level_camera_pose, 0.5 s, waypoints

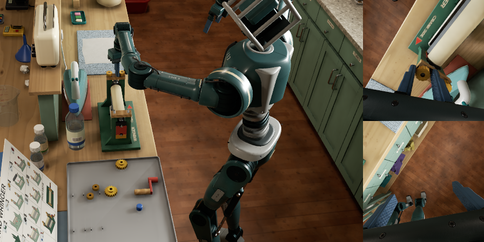R 238 1093 1952, -23 96 12, 50 1 87, 110. L -148 1223 1714, -1 100 0, -83 -1 -56, 31. Base. Camera 2286, 6 65 76, 100 -9 0
R559773738477596512550501587110 L463806679499600500417499444031 B500500500

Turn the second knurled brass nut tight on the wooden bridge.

L463806679499600500520500402031
